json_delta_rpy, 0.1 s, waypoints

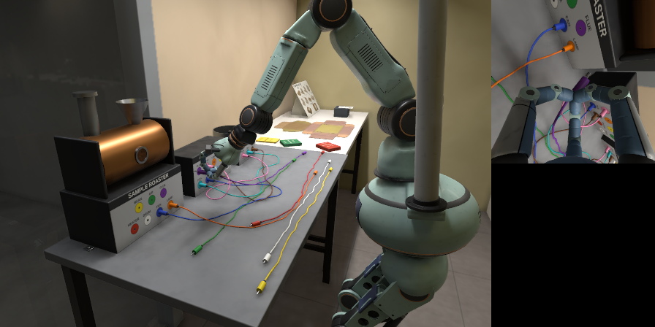R 534 197 149, 66 5 -75, 49 -78 38, 1, tips 0 -8 132, 7 4 129, -6 7 133. Base. Camera 4 1033 534, 40 -85 -34, -91 -42 -1

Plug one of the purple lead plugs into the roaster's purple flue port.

{"arm": {"position": {"x": 26.7, "y": 63.3, "z": -21.9}, "rotation": {"roll": 0.7, "pitch": -0.3, "yaw": -1.3}, "grip": 0.00, "thumb": {"thumb_x": 0.0, "thumb_y": 6.4, "thumb_z": -4.1}, "index": {"index_x": -4.0, "index_y": -2.0, "index_z": -2.0}, "middle": {"middle_x": 7.5, "middle_y": -8.0, "middle_z": -7.0}}, "base": {"forward": 0.1, "left": 0.0, "turn_left": 0.0}}
